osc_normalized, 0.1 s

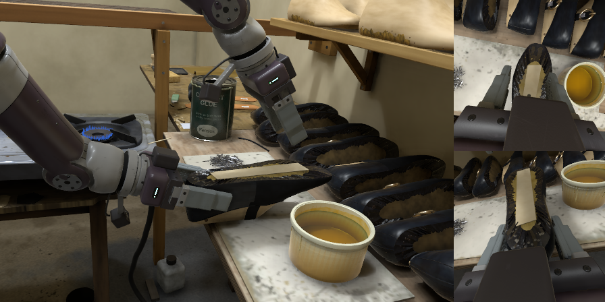R 586 62 579, 96 0 -28, 0 -100 0, 68. L 710 76 677, 55 -1 -83, -1 -100 0, 56. Camera 405 -473 878, 32 87 -38, 95 -31 8

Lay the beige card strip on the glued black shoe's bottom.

[0.000, 0.000, 0.000, 0.000, 0.000, 0.000, -0.37, -0.020, 0.024, 0.024, 0.000, 0.000, 0.000, -0.19]
